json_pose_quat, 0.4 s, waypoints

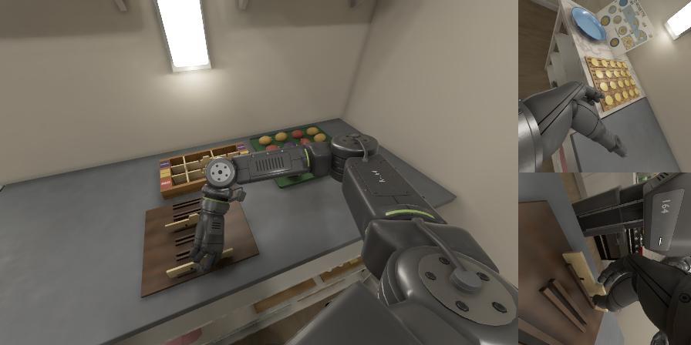R 366 -42 909, 11 56 -82, -98 21 1, 21, tips 13 22 104, 20 56 106, 5 56 105, -8 34 55, -18 33 50. L 422 606 1056, 69 -67 -25, -50 -71 50, 81, tips 13 10 103, 18 -89 104, 3 -90 105, -11 -90 102, -24 -88 86. Base. Head -33 42. Camera 123 -44 1357, 63 -40 -67, -54 -84 0
{"right": {"position": [0.366, -0.042, 0.909], "rotation": [0.232, -0.599, 0.742, 0.193], "gripper": 0.021, "thumb": [0.013, 0.022, 0.104], "index": [0.020, 0.056, 0.106], "middle": [0.005, 0.056, 0.105], "ring": [-0.008, 0.034, 0.055], "little": [-0.018, 0.033, 0.050]}, "left": {"position": [0.422, 0.606, 1.056], "rotation": [0.373, 0.787, -0.091, 0.483], "gripper": 0.081, "thumb": [0.013, 0.010, 0.103], "index": [0.018, -0.089, 0.104], "middle": [0.003, -0.090, 0.105], "ring": [-0.011, -0.090, 0.102], "little": [-0.024, -0.088, 0.086]}, "base": [0.000, 0.000, 0.000], "head": [-0.571, 0.731]}

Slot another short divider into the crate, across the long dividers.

{"right": {"position": [0.366, -0.042, 0.906], "rotation": [0.232, -0.599, 0.741, 0.192], "gripper": 0.013, "thumb": [0.013, 0.026, 0.104], "index": [0.020, 0.050, 0.105], "middle": [0.005, 0.052, 0.105], "little": [-0.018, 0.033, 0.049]}}
